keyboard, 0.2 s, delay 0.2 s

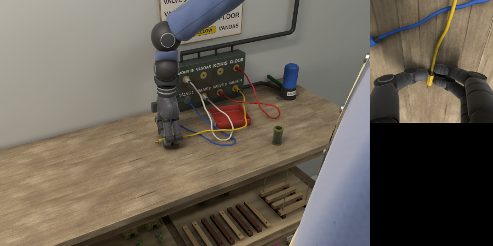R -79 647 956, -5 100 -2, 42 0 -91, 9, tips 0 -18 159, 15 14 160, -15 14 161. Camera 650, -1 52 86, 100 3 0

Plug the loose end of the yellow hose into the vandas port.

> r1 x1 index 0 -3 0
